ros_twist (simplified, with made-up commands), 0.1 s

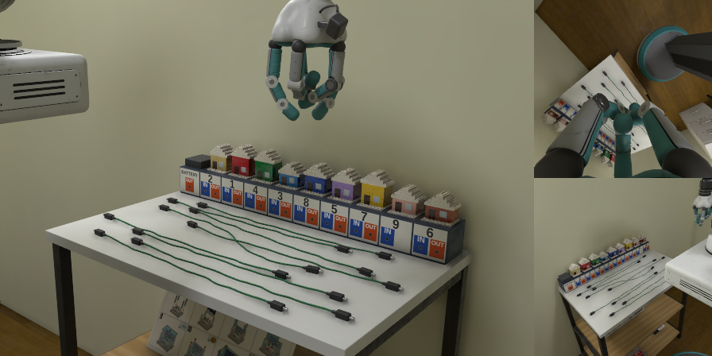R 357 -335 363, 0 0 -100, 0 100 0, 15, tips 0 6 130, -11 12 116, 11 15 147, 13 -17 92, -17 -6 147. Base. Camera -357 -831 504, 76 60 -27, 62 -78 2

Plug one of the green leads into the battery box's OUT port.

twist: {linear: {x: 0.000, y: 0.000, z: 0.000}, angular: {x: 0.00, y: 0.00, z: 0.00}}
gripper: {position: 0.028}
thumb: {thumb_x: 0.000, thumb_y: 0.037, thumb_z: -0.087}
index: {index_x: 0.002, index_y: 0.005, index_z: -0.011}
middle: {middle_x: 0.000, middle_y: 0.000, middle_z: 0.000}
ring: {ring_x: 0.000, ring_y: 0.000, ring_z: 0.000}
little: {little_x: 0.000, little_y: 0.000, little_z: 0.000}
cmd_vel: {linear: {x: 0.000, y: 0.000}, angular: {z: 0.00}}
